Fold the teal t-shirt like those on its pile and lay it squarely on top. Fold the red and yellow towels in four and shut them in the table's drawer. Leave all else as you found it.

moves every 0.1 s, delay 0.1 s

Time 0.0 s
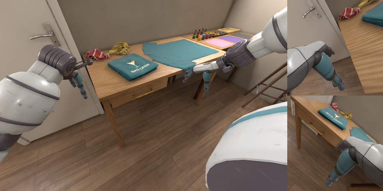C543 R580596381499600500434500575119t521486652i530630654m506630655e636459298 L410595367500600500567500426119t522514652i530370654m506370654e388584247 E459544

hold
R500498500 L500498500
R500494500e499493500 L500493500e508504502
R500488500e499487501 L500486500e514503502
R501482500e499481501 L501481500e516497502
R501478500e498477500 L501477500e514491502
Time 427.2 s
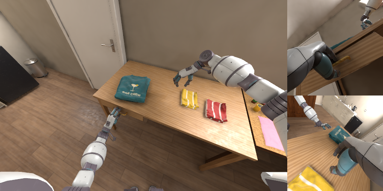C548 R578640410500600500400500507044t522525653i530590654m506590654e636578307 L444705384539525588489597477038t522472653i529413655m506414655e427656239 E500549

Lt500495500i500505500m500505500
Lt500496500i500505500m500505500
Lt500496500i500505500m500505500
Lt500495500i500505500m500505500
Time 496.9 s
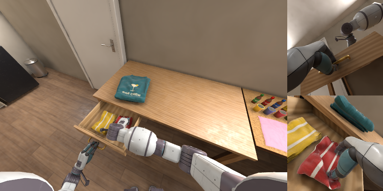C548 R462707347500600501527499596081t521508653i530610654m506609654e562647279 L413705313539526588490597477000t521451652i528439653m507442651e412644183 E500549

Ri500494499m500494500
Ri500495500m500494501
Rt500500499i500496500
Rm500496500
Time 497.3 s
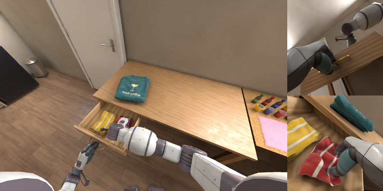C548 R462707347500600501527499596058t522522653i530600654m506601654e562647279 L413705313539526588490597477000t521451652i528439653m507442651e412644183 E500549

Ri500498500m500496500
Rt500499500
Ri500499500
hold
hold
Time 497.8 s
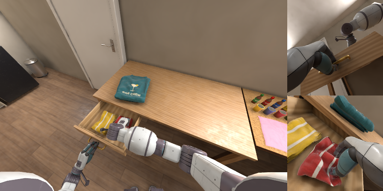C548 R462707347500600501527499596056t522521653i530598654m506596654e562647279 L413705313539526588490597477000t521451652i528439653m507442651e412644183 E500549

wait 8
R500495497
R500487496
R500479498
R500475499t500495500i500502500m500504500e501496506
R500472500t500492500i500506500m500508500e501495508
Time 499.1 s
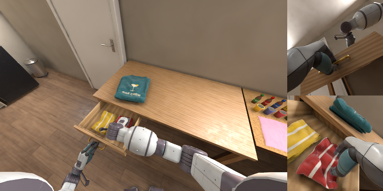C548 R462702346500600501527500596055t522521653i530597654m506596654e562647279 L413705313539526588490597477000t521451652i528439653m507442651e412644182 E500549

R500471500t500489500i500509500m500511500e500496508
R500471500t500491500i500509500m500509500e499497507
R500473499e499497507
R501476500e499496506
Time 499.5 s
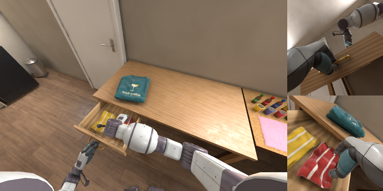C548 R461691346500600500527500596075t522511653i530606655m506606654e563646282 L413705313539526588490597477000t521451652i528439653m507442651e412644183 E500549

R501482500e498497505
R500489500
hold
hold
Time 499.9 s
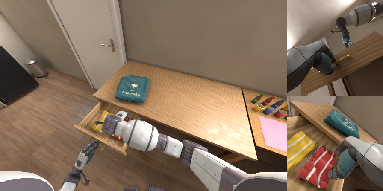C548 R462683346500600500527500596079t522508653i530608655m506608654e563645284 L413705313539526588490597477000t521451652i528439653m507442651e412644183 E500549

hold
R508499496500499500500
R518498492500497500500
R527498488500495500500
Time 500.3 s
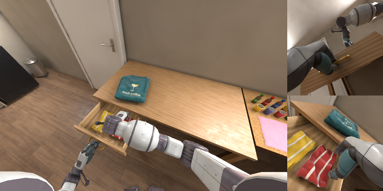C548 R464683345500600500526500596079t522508653i530608655m506608654e564645284 L413705313539526588490597477000t521451652i528439653m507442651e412644183 E500549

R531497486500494500500e539497494
R534498484500493500500e543495493
R535497484500493500500e545494491
R535498484499493500500e544493489
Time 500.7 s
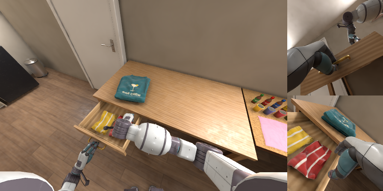C548 R474682341500600501519499598079t522508653i530608655m506608654e579644281 L413705313539526588490597477000t521451652i528439653m507442651e412644183 E500549

R533497485499493500500e541492490
R528498488500494500500e535491491
R522499490500496500500
R513499494499498500500
